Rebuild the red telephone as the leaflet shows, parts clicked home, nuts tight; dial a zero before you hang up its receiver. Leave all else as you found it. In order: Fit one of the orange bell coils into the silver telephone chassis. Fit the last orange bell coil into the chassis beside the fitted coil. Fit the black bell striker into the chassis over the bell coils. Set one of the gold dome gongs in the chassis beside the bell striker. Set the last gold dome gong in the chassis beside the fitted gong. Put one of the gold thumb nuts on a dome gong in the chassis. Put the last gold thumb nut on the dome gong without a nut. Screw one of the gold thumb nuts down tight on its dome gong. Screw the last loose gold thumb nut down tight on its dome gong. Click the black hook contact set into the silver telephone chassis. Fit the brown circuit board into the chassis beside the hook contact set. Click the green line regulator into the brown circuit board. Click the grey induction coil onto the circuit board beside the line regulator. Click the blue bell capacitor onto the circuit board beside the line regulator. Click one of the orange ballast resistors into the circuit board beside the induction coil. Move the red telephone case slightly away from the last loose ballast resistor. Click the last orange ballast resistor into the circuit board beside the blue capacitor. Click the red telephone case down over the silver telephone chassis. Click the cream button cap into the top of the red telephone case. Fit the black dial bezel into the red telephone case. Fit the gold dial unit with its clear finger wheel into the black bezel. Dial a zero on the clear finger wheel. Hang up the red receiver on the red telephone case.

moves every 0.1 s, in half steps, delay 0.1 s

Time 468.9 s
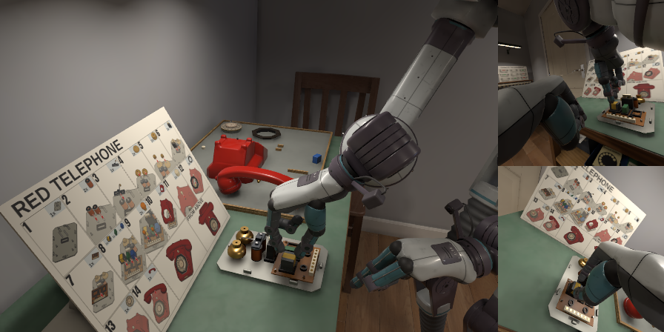C527 R519608386495600504406494533004t522541653i524575655m509554593e587595476 L549615367430570514566556550000t529446600i526441653m508446593e717605381

R501504504t499504500i500495500
R501508504498500501500t499504500i500495500
R500512503t500504500i501495500
R501516502t500505500i500495500
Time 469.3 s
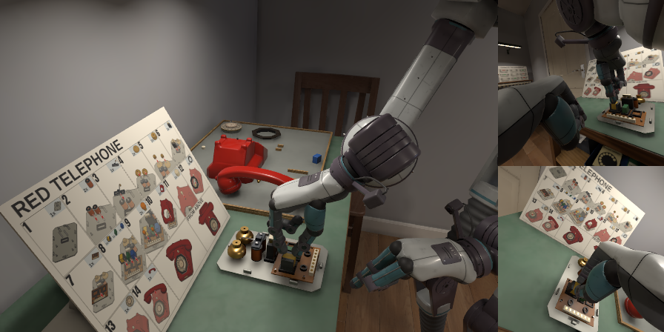C527 R519610387493600503406493533000t521545653i524569655m509554593e588596477 L549615367430570514566556550000t529446600i526441653m508446593e717605381

R500520500t500505500i500496500
R500524500t500504500
R498530501t501501500i501496499
R497536502t501504498i501492497m500500497
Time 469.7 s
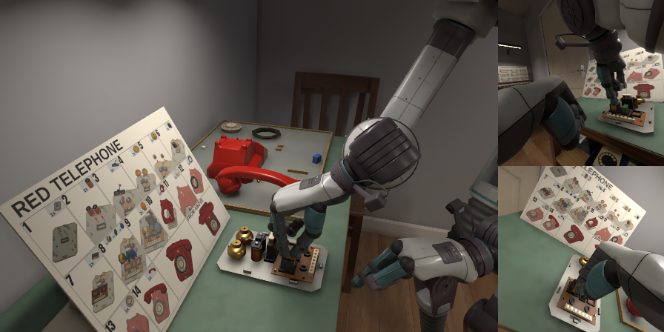C527 R519611386493600502406492533000t520549653i524569656m509554593e589597478 L549615368430570514566556550000t529446600i526441653m508446593e717605381

R497536502t502505498i502490497m500499496
hold
Rm500500496
Rm500500496
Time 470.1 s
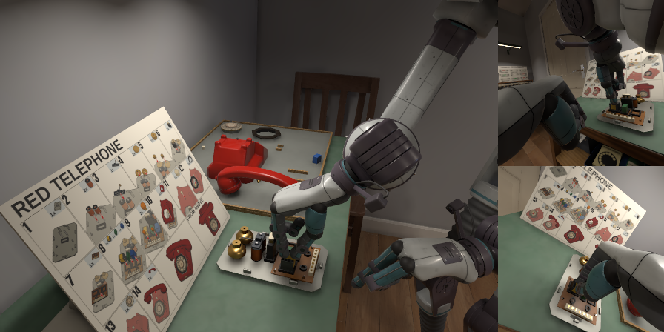C527 R519611386493600502406492533000t521549652i525569656m509554589e590597478 L549615368430570514566556550000t529446600i526441653m508446593e717605382

R497532502
R497516502t501502499i501494497m500499500e494500509
R497498502t501496500i500501498m500500504
R496480501t501492501i499506499m500501507
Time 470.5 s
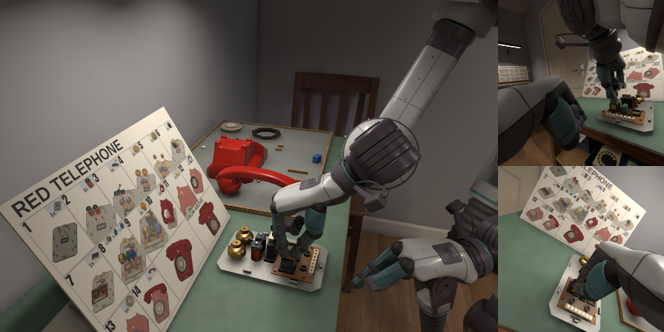C527 R519611387493600503406493533000t521548652i525569655m509553587e588597478 L549616367430570514566556550000t529446600i526441653m508446593e717605381

R498464501t500492501i499506500
R502470499t500495501
hold
R500502500
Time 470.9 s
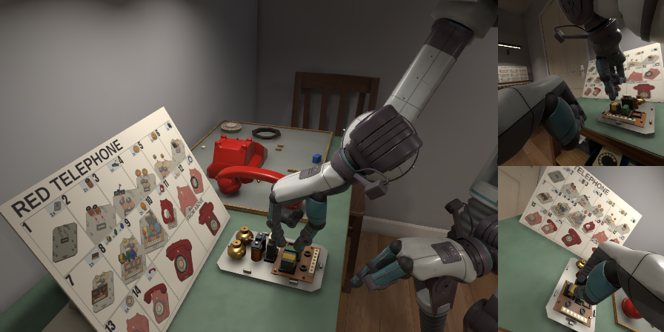C527 R519606386493600503406493533003t521541653i524575655m509554593e587596477 L549615367430570514566556550000t529446600i526441653m508446593e717605381

hold
hold
hold
hold
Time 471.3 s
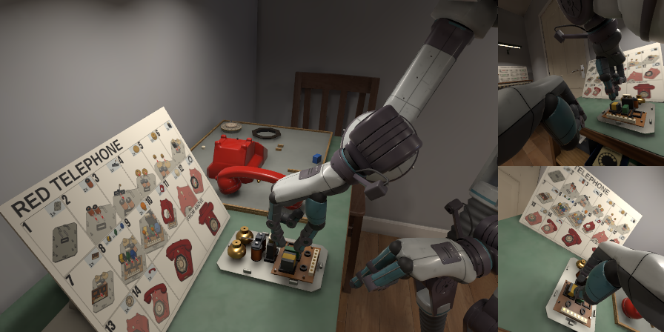C527 R519606387493600503406493533003t521541653i524575655m509555593e587595477 L548615367430570514566556550000t529446600i526441653m508446593e717605381

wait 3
R500502500500498500500
R500500500503494500500
R500496500504490499500
R502492499508486497500e480490510
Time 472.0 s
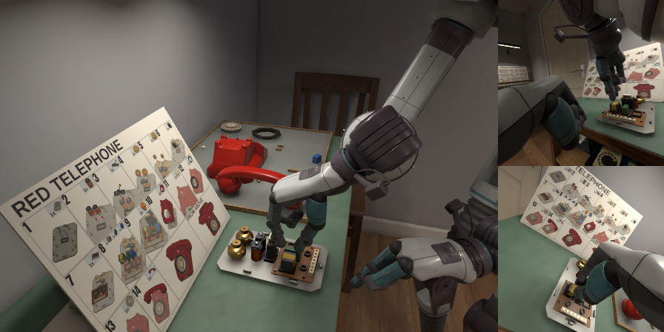C527 R519606387493600504405492530003t521541653i524575655m509554593e586595478 L549615367430570514566556550000t529446600i526441653m508446593e717605381

R502492499510482497500e474486512
R500490500512478496500e473486515
R501490502514474495500e470484517
R501486502515472497500e466480518
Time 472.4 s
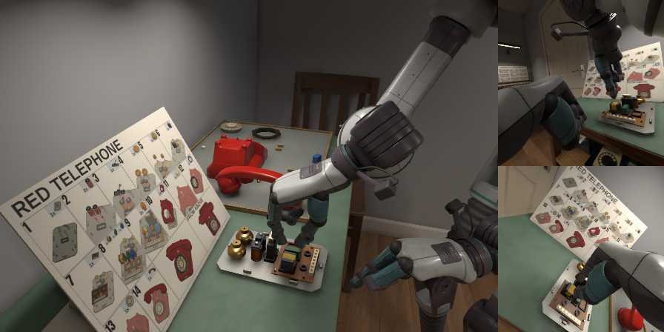C527 R519604387494599511402492516003t521541653i524575655m509555593e580592480 L549615367430570514566556550000t529446600i526441653m508446593e717605381

R502486503519468496500e463478520
R500486507524464495500e459474522
R501486512525460494500e456472525
R501484514527458493500e451468528
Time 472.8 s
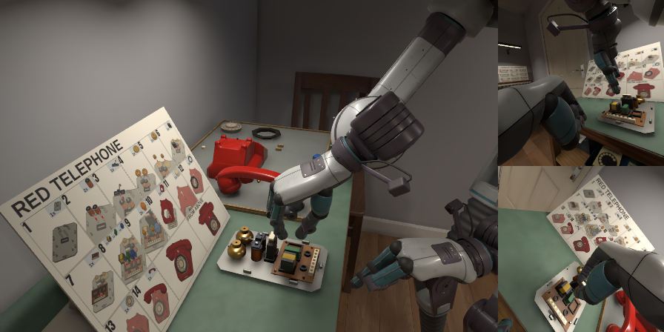C527 R519600388492596525401495489003t521541653i524575655m509555593e571586485 L549615367430570514566556550000t529446600i526441653m508446593e717605381

R501486519530456493500e450464529
R501484524532454494500e449458532
R500484530536452491500e449454535
R497484537540450490500e448450538
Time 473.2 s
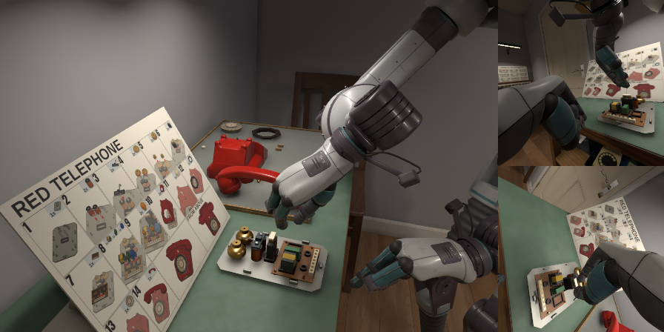C527 R519596394484589544410505457003t521541653i524575655m509555593e560577492 L548615367430570514566556550000t529446600i526441653m508446593e717605381

R495484544542450489500e450446539
R494484549543448488500e449442542
R493484555545448487500e450438544
R491484562548448485500e453436547
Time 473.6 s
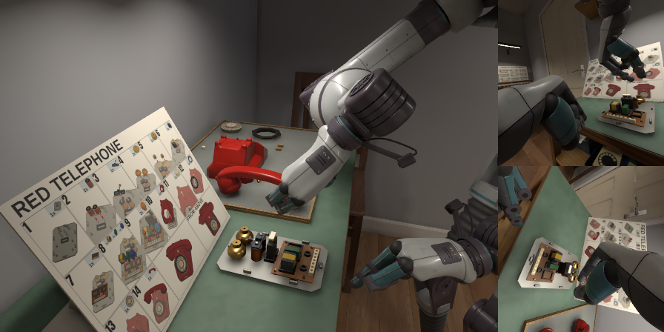C527 R517592404469573561434529431003t521541653i524575655m509555593e549565501 L549615367430570514566556550000t529446600i526441653m508446593e717605381

R488480568550446483500e456430548
R487482574551446482500e459428552
R487480577552448479500e462426553
R486480579552448477500e467426554
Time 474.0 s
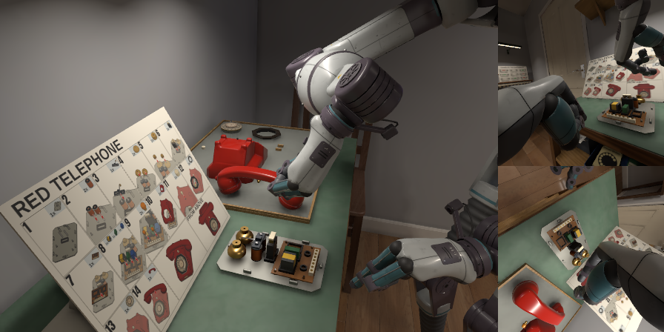C527 R514588419449552568468563429003t521541653i524575655m509555593e540550513 L549615367430570514566556550000t529446600i526441653m508446593e717605381

R487480584551448475500e471424556
R487480587550450473500e475422558
R489480590549452469500e481422559
R490478592548454467500e488424558
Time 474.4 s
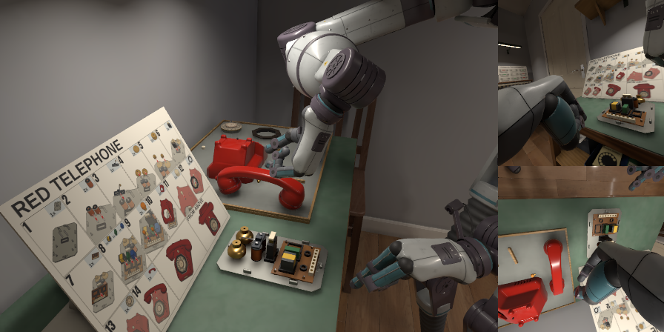C527 R511583437431538562506588453003t521541653i524575655m509555593e535533525 L549615367430570514566556550000t529446600i526441653m508446593e717605381

R493480592546456464500e493426558
R499482593543458461500e498426558
R503482592539460459500e503430558
R507482591535462457500e507432557
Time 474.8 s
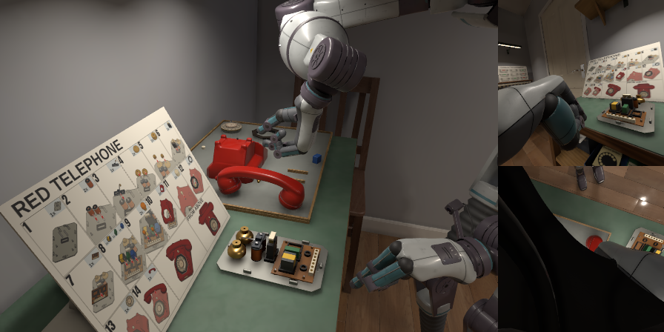C527 R509579456421539548540591492003t521541653i524575655m509555593e534517539 L548615367430570514566556550000t529446600i526441653m508446593e717605381

R513486589534464455500e510436557
R518486586528466454500e514438557
R525488581524468452500e519444556
R530490578522470452500e522450553
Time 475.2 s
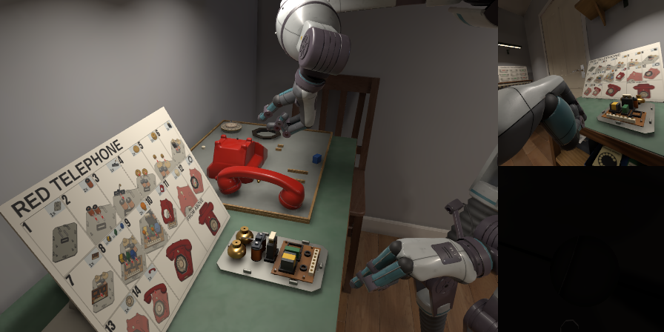C527 R513576474425555537565572526003t521541653i524575655m509555593e538504552 L549615367430570514566556550000t529446600i526441653m508446593e717605381

R533490575517472453500e525452551
R538492569512474452500e527456554
R542494564507476452500e528462549
R544494557504478455500e529466546
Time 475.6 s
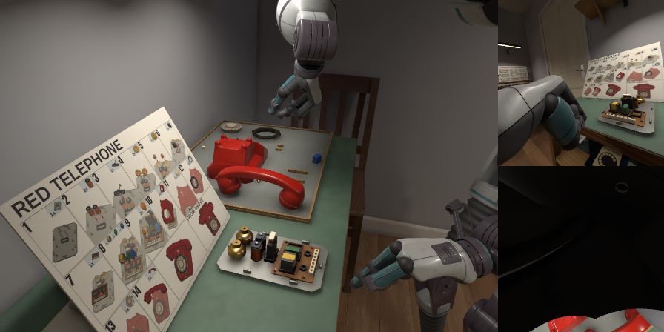C527 R521575490440575528577542549003t521541653i524575655m509555593e544495563 L549615367430570514566556550000t529446600i526441653m508446593e717605381

R547492550501480457500e529468543
R548494544499480458500e528474539
R547494540498482460500e528478534
R545494534496484464500e526480533
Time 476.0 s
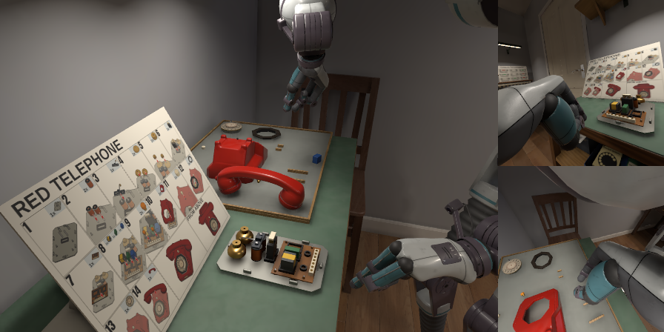C527 R532575500463591520577518561003t521541653i524575655m509555593e551489573 L549615367430570514566556550000t529446600i526441653m508446593e717605381

R543496528492486466500e526482533
R542496524492488469500e525488527
R540492520493490473500e523490525
R536494516492490476500e520492520
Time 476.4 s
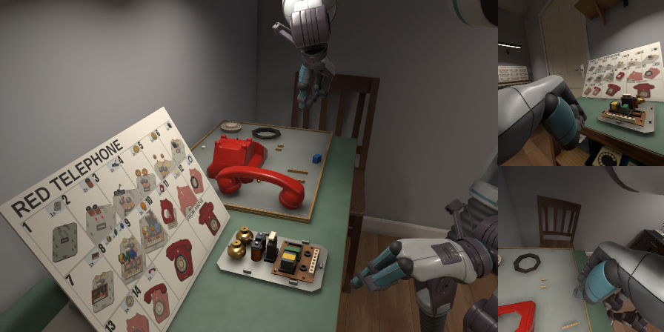C527 R543574505484598512573503569003t521541653i524575655m509555593e556485579 L548615367430570514566556550000t529446600i526441653m508446593e717605381

R531498512493492478500e516496518
R526496508494494482500e513494515
R522498506494496485500e511496512
R516498505495496489500e510496510
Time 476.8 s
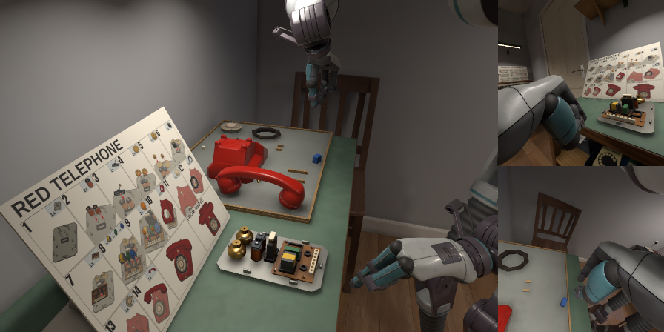C527 R550573508498600506568497573003t521541653i524575655m509555593e559485582 L549615367430570514566556550000t529446600i526441653m508446593e717605381

R511498505497496492500
R507496502
hold
hold
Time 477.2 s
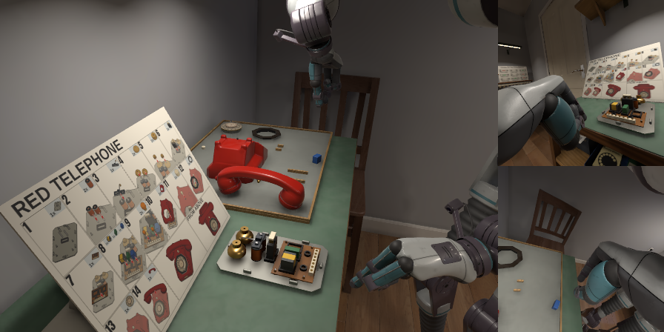C527 R552573508503600504567495574003t521541653i524575655m509555593e560484583 L549615367430570514566556550000t529446600i526441653m508446593e717605381

hold
hold
R500512500t500499500i500501500
R500530500t500496500i499505500
R500562500499500498500t500492500i499508500
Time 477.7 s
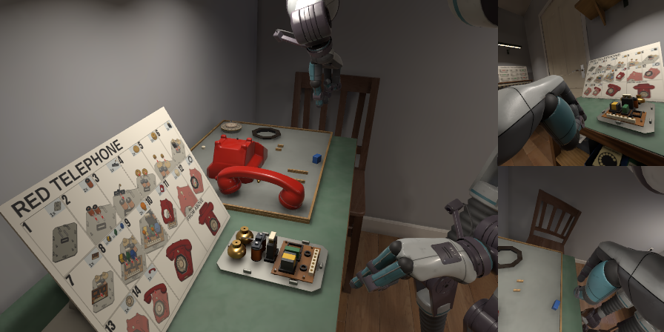C527 R552575508503600504567495574004t521541653i524575655m509555593e560485583 L549615367430570514566556550000t529446600i526441653m508446593e717605381

R499588498t500490500i498510500e479524481
R500594500t500491500i499509500e476524478
R500578500e481524481
R500554500e489516488
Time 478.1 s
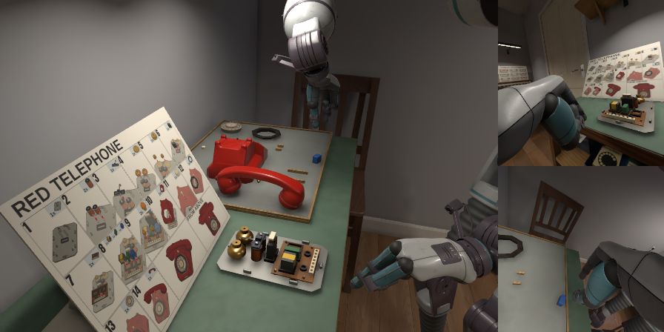C527 R552592508504600504567494574020t521530653i522586655m509555593e555491578 L548615367430570514566556550000t529446600i526441653m508446593e717605381

R503536500
R502520499
R500514500
hold
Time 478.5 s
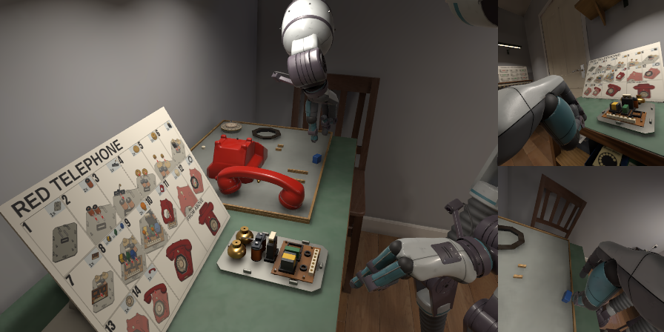C527 R552600508504600504567495574022t521529653i522588655m509555593e554493576 L549615367430570514566556550000t529446600i526441653m508446593e717605381

hold
L500500500
hold
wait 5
R499514498500502500500
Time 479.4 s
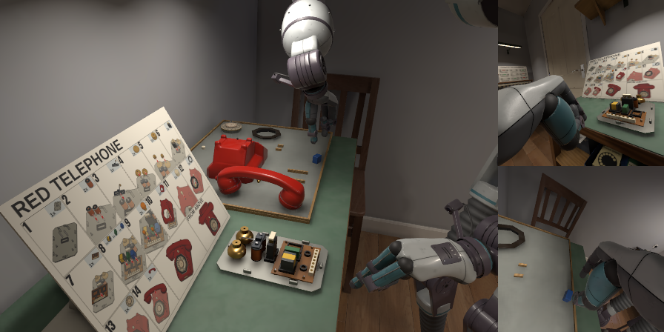C527 R552600508503600504567495574022t521529653i522588655m509555593e554493576 L549615367430570514566556550000t529446600i526441653m508446593e717605381

R498532497501502502500
R499552496501502502500
R499560496501504502500e491542487
R499550498e497540492
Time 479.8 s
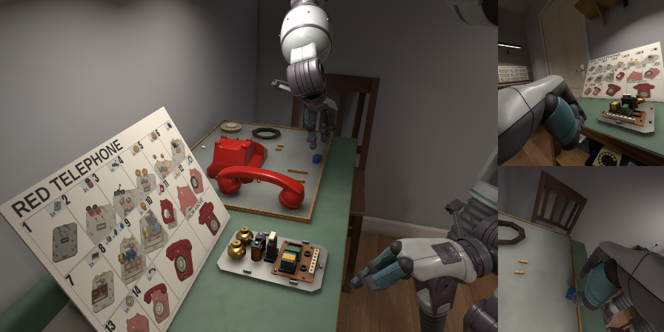C527 R552608507503600505568495573022t521529653i522588655m509555593e551499573 L549615367430570514566556550000t529446600i526441653m508446593e717605381

R500536503
R500522500
R503518500
R500508500
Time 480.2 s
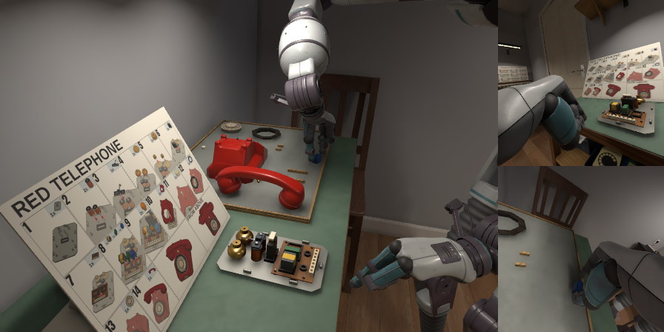C527 R552616507503600505569495573022t521529653i522588655m509555593e550502572 L549615367430570514566556550000t529446600i526441653m508446593e717605381

hold
R500500500
Rt500506500i500495500
Rt500507500i500493500
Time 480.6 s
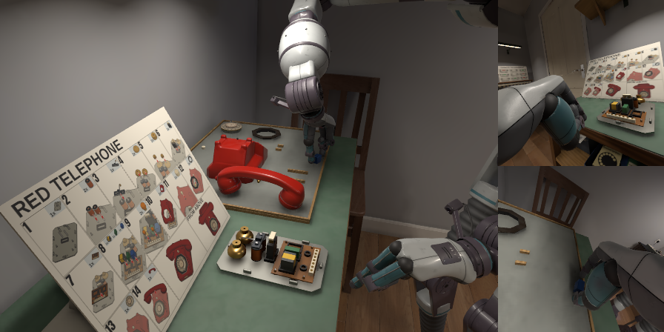C527 R552616507502600504569495573021t521529653i522587655m509555593e551502572 L549615367430570514566556550000t529446600i526441653m508446593e717605381

Rt500507500i501493500
Rt500505500i501493500
Rt500505500i501493500
Rt500500499i500498499
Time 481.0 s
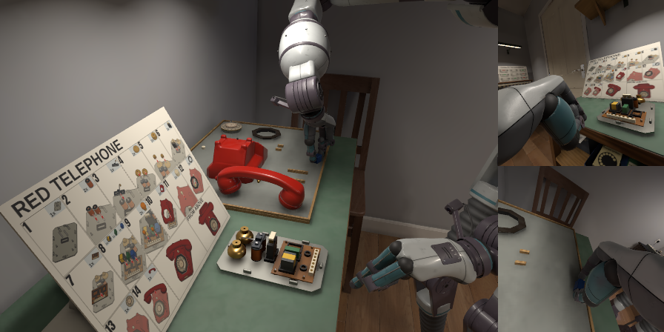C527 R552616507502600504569495573011t521536654i523580656m509555593e551502572 L549615367430570514566556550000t529446600i526441653m508446593e717605381

Rt501509497i502490497m500500498
Rt502519494i503481493m500499496
Rt503527491i504475491
Rt503525492m500500496
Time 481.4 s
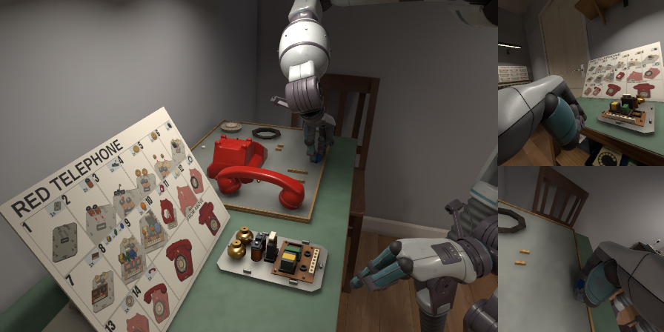C527 R552616507502600504569495573008t521537653i523577654m509554590e551502572 L549615367430570514566556550000t529446600i526441653m508446593e717605381

Rm500500496
Rm500500496
Rm500500496
hold
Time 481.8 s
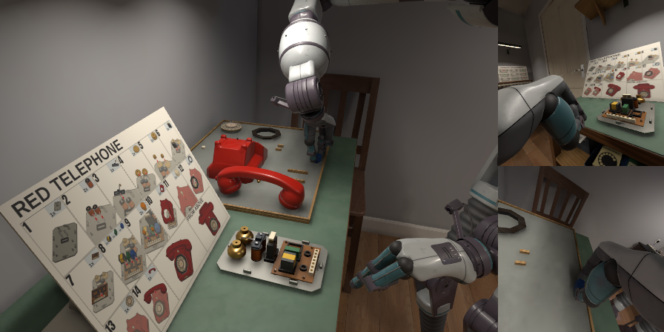C527 R552616507502600504569495573008t521537653i523577654m509554585e551502572 L549615367430570514566556550000t529446600i526441653m508446593e717605381

Rm500500496
hold
Rm500500496
R500496500
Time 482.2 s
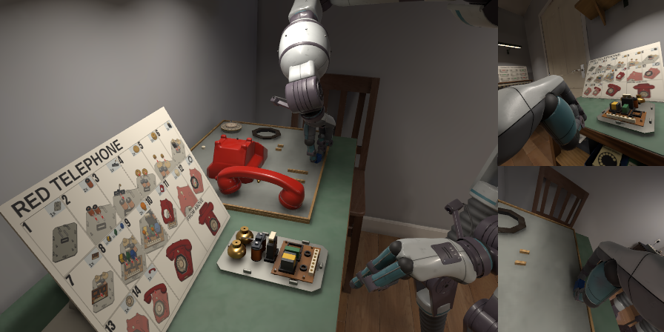C527 R552616507502600504569495573008t521537653i523577654m509554581e551502572 L549615367430570514566556550000t529446600i526441653m508446593e717605381

R500486500m500501498
R500474497
R500466493
R501460474500502500500
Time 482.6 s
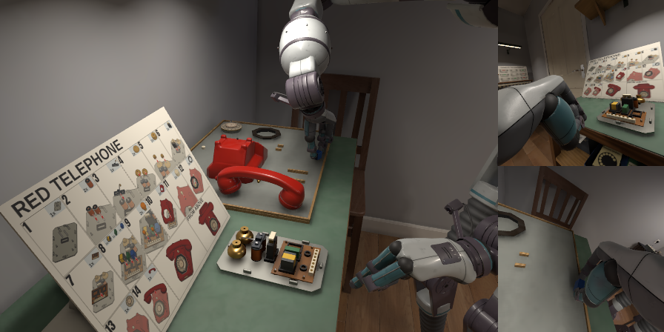C527 R552611507502600504569495573008t521537653i523577654m509555579e551501573 L549615367430570514566556550000t529446600i526441653m508446593e717605381

R503458446500506500500
R501462417502514499500e458490446
R499472397502526499500e451496434
R494482388500534500500e454504427
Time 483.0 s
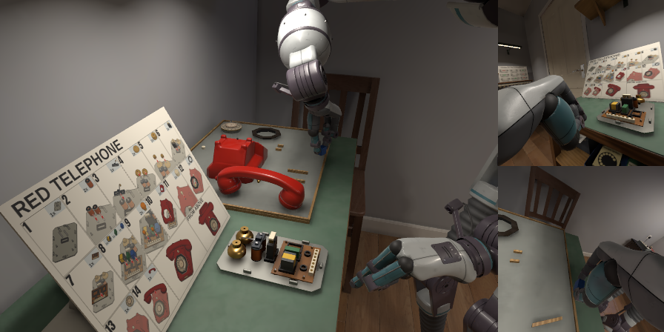C527 R552603491502600505576495565008t521537653i523577654m509555579e544499563 L549615367430570514566556550000t529446600i526441653m508446593e717605382

R493492386499540498500e458510429
R489496387497542500500e465514432
R483500386497542500500e469516438
R478498385497542500500e473514436
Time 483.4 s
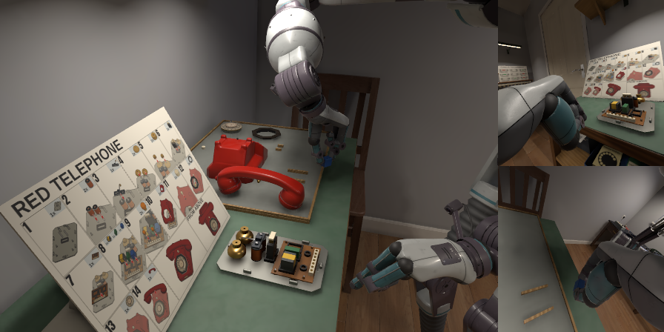C527 R550602466503600503592496539008t521537653i523577654m509555579e536501548 L548615367430570513566556550000t529446600i526441653m508446593e717605382

R474502387497544500500e475518439
R469500386498544501500e479516441
R466500389498544501500e482516441
R460500391496542501500e484514445
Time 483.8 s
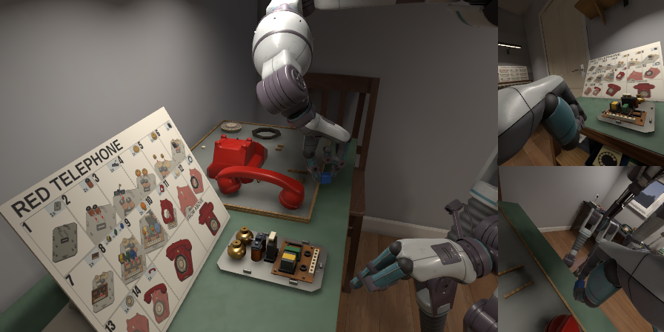C527 R544601442504600502600496509008t521537653i523577654m509555579e530505533 L548615367430570513566556550000t529446600i526441653m508446593e717605382

R456502393496542501500e487516445
R452504394497544502500e490516445
R447504395497544502500e490514445
R445514401498538501500e492520442
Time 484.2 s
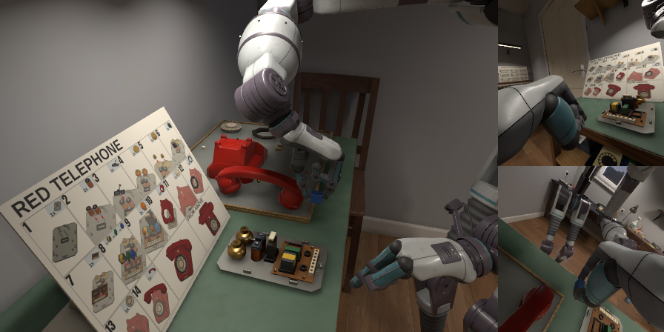C527 R534602419504600500597496478008t521537653i523577654m509555579e528508520 L549615367430570514566556550000t529446600i526441653m508446593e717605382

R445520409498530501500e493524436
R450524422497522502500e495522439
R463534443497512502500
R474534465
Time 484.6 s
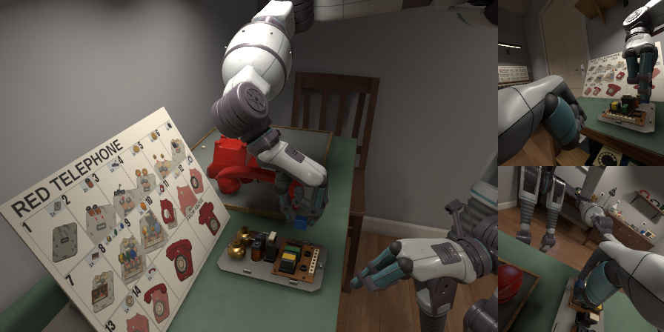C527 R524607402505600499592495462008t521537653i523577654m509555579e527513507 L549615367430570514566556550000t529446600i526441653m508446593e717605382

R485530483
R494522495
R497516500
R498508501
